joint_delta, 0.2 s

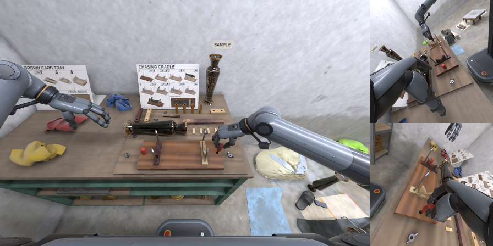R joints 17 76 -27 133 91 -57 -27, 440 -170 114, 1 2 -100, 25 97 2, 13, tips 17 33 124, 25 63 124, 6 63 125, -14 43 56. L joints 9 70 15 108 110 -99 -53, 458 377 236, -1 -1 -100, -17 99 -1, 96, tips 17 13 122, 29 -106 123, 6 -107 125, -18 -107 121. Torso joints 626. Base. Head 0 47. Camera 130 0 600, 68 0 -73, 0 -100 0

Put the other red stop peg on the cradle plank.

R498497496498496502499487t502515496i499492498m500491496r500499500 B500500500
